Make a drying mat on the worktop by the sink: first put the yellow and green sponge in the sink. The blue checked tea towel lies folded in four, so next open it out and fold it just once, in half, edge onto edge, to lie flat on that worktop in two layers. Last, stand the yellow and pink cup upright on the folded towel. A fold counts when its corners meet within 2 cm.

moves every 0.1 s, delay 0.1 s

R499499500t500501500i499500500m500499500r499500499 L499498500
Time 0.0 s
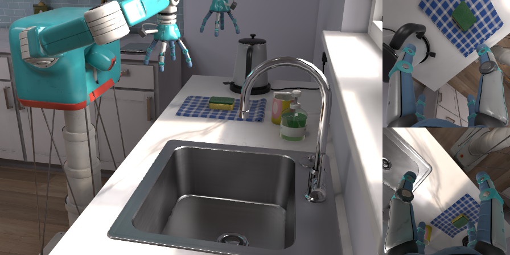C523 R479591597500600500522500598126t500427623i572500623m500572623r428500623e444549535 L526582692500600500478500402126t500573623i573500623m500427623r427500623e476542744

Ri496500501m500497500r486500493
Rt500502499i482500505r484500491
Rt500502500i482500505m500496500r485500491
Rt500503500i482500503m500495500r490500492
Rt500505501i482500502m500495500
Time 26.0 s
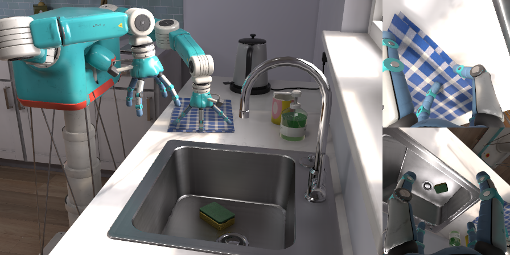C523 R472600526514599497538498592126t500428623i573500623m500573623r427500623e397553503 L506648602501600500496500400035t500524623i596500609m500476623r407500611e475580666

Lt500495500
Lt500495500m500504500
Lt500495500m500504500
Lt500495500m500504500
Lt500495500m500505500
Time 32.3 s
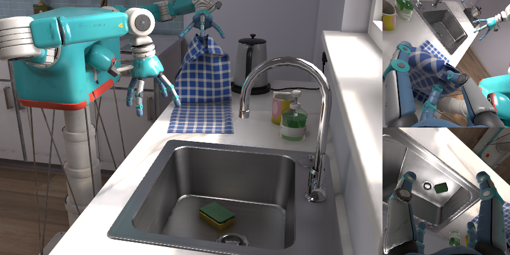C523 R472600526514599497538498592126t500428623i573500623m500573623r427500623e397553503 L507583672496551414498414450002t500507625i579500620m500491624r417500619e461573774

L481512541
L478515540e457484525
L478516539500500501500
L478516539
L481519537
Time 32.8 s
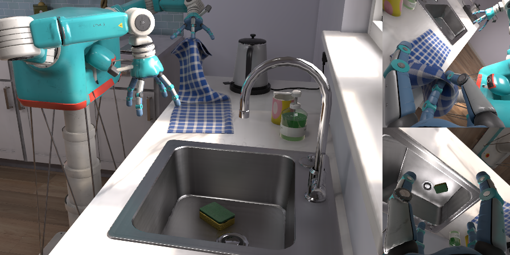C523 R472600526514599497538498592126t500428623i573500623m500573623r427500623e397553503 L497591694496550413498413450002t500507625i579500620m500491624r417500619e439563785

L484522535501501500500
L488526533502501500500
L491529530503500500500
L493530529503500500500
L494530529503501500500
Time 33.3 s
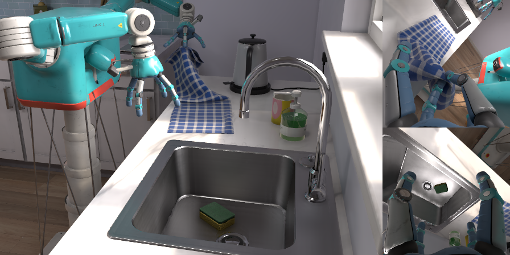C523 R472600526514599497538498592126t500428623i573500623m500573623r427500623e397553503 L490605712496552415498415448002t500507625i579500620m500491624r417500619e430550785

L494531528504501500500
L495531527504500499500
L496530526505500499500
L498529524507500500500
L500529523509500500500
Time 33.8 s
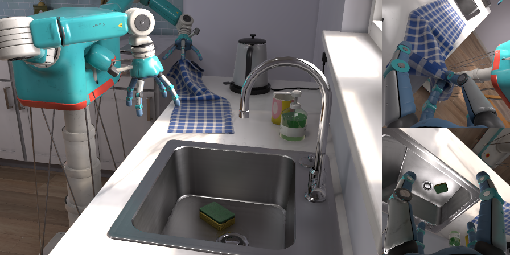C523 R472600526514599497538498592126t500428623i573500623m500573623r427500623e397553503 L488622727496559419497419441002t500507625i579500620m500491624r417500619e430553786

L502528521509500500500
L503528520510500500500
L504527519511500499500
L508524519513500499500
L512520519514500499500
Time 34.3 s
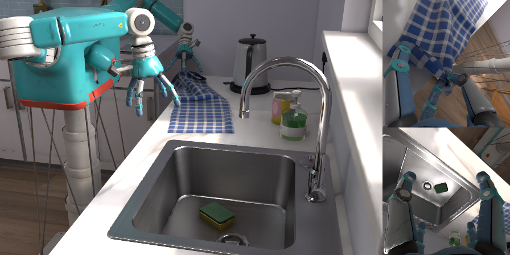C523 R472600526514599497538498592126t500428623i573500623m500573623r427500623e397553503 L490638738496573431497431427002t500506625i579500620m500491624r417500619e432562788

L518513517514500499500
L522507515514500499500
L523503513515500499500
L523501511515500499500
L523500510514500499500
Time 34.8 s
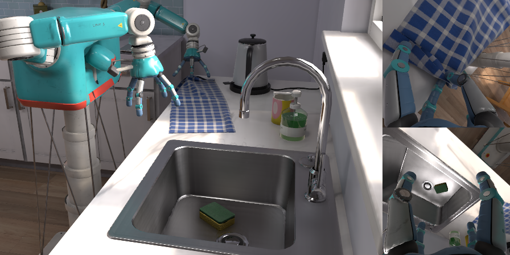C523 R472600526514599497538498592126t500428623i573500623m500573623r427500623e397553503 L501645747497588453496453412002t500506625i579500620m500490625r417500619e437570787

L523500510514500499500
L523500509514500499500
L522500508514500500500
L522500508513500500500
L520500507512500499500
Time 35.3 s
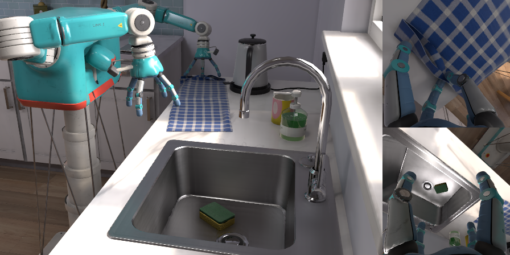C523 R472600526514599497538498592126t500428623i573500623m500573623r427500623e397553503 L514646752498597477496477403002t500505624i579500620m500490625r417500619e447577783

L512499505508500499500
hold
hold
hold
hold
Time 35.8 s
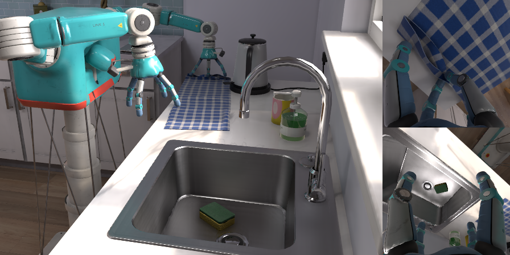C523 R472600526514599497538498592126t500428623i573500623m500573623r427500623e397553503 L518646754499599486495486401002t500505624i579500620m500490625r417500618e450579781

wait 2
Lm500513493r497500498
Lt500502501i499500501m500503498r499500499
Lt500527507i497500502m500479505r503500502
Lt500549505i495500503m500452503r505500503
Lt500559498i495500503m500445500r509500504
Lt500542494i496500502m500459496
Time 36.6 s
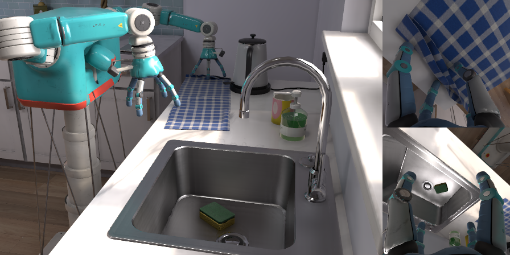C523 R472600526514599497538498592126t500428623i573500623m500573623r427500623e397553503 L518646754499599486495486401080t500548630i575500622m500454630r422500622e450579781

Lt500524493m500476495
Lt500511496m500486495
Lt500505498
hold
hold
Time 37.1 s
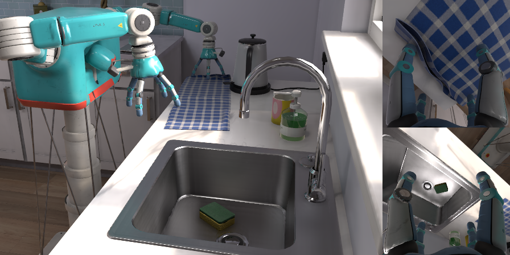C523 R472600526514599497538498592126t500428623i573500623m500573623r427500623e397553503 L518646754499599486495486401126t500573623i573500623m500428624r427500623e450579781

L499492499507502499500
L499486496513504499500
L497486490511504499500
L495492484507502500500
L494496482503501500500
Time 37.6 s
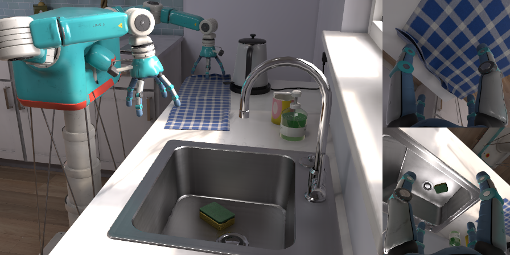C523 R472600526514599497538498592126t500428623i573500623m500573623r427500623e397553503 L517641750500600501491501400126t500573623i573500623m500427623r427500623e452577780

L493499480
L493501481
L494504484
L497509490
L499513496
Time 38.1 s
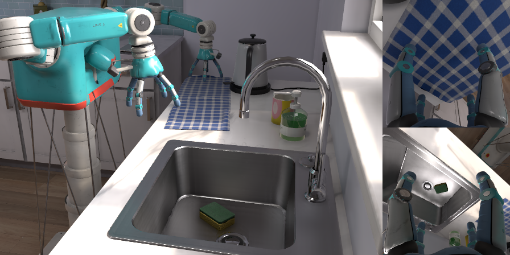C523 R472600526514599497538498592126t500428623i573500623m500573623r427500623e397553503 L514644741500600502490502401126t500573623i573500623m500427623r427500623e454579779

L499509500
hold
hold
hold
hold
L499501500e500498500
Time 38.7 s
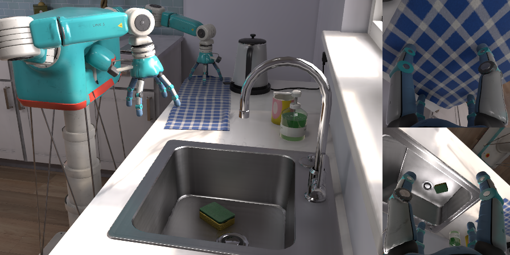C523 R472600526514599497538498592126t500428623i573500623m500573623r427500623e397553503 L514646741500600501490501401126t500573623i573500623m500427623r427500623e454580779

L499503500e500499500
L500504500e500501500
L500505500
L500505500
L499505500t500499500
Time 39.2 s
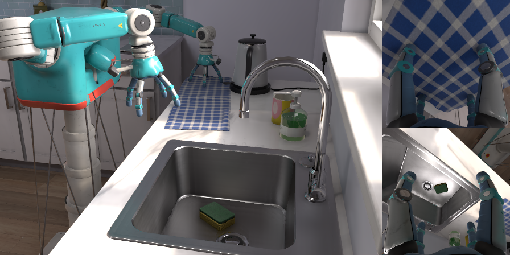C523 R472600526514599497538498592126t500428623i573500623m500573623r427500623e397553503 L514649741500600501490501401126t500574623i573500623m500427623r427500623e454580779

L499498500
Lr501500500
hold
hold
hold
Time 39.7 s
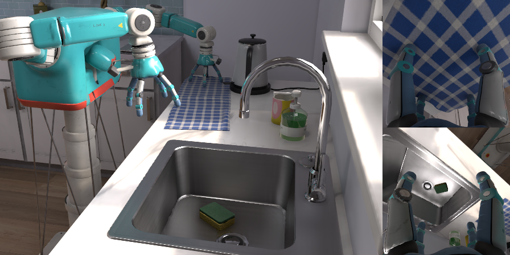C523 R472600526514599497538498592126t500428623i573500623m500573623r427500623e397553503 L514648741500600501490501400126t500573623i573500623m500427623r428500623e454580779

hold
L500497511
L501496522
L502497529
L502498532
